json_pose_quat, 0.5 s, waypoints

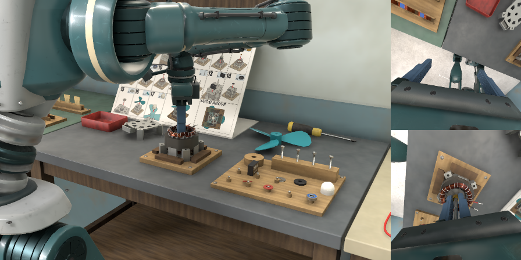R 377 -189 85, 0 -1 -100, 90 43 -1, 14. L 320 200 244, 0 0 -100, 0 -100 0, 110. Base. Camera -601 -594 435, 89 33 -32, 35 -93 1
{"right": {"position": [0.377, -0.189, 0.085], "rotation": [0.002, 0.532, 0.847, -0.005], "gripper": 0.014}, "left": {"position": [0.320, 0.200, 0.244], "rotation": [0.000, -1.000, 0.000, 0.000], "gripper": 0.110}, "base": [0.000, 0.000, 0.000]}

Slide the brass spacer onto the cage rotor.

{"right": {"position": [0.378, -0.189, 0.085], "rotation": [0.003, 0.532, 0.847, -0.005], "gripper": 0.029}, "left": {"position": [0.320, 0.200, 0.245]}}
